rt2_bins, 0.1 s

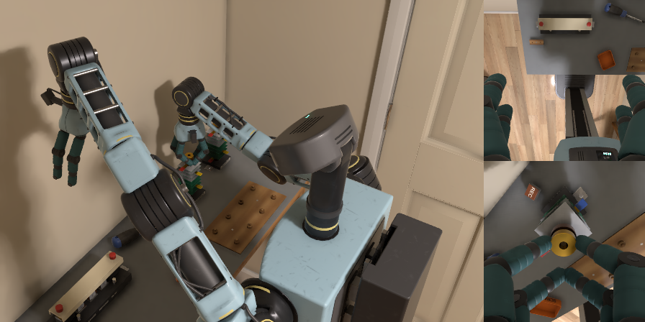R 585 -337 158, -3 2 -100, -67 -75 0, 19, tips 19 -19 130, 19 17 131, -19 6 127, -19 -5 127. L 506 119 514, 0 0 -100, 0 -100 0, 112, tips 19 66 131, 19 -66 131, -19 -66 131, -19 66 131. Base. Camera -214 786 1302, 38 -67 -64, -86 -51 3

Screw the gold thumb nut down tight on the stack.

0 128 128 128 128 128 123 245 128 128 128 128 127 128 128 128 128 128 128 128 128 128 128 128 128 128 0 128 128 128 128 128 128 128 128 128 128 128 128 128 128 128
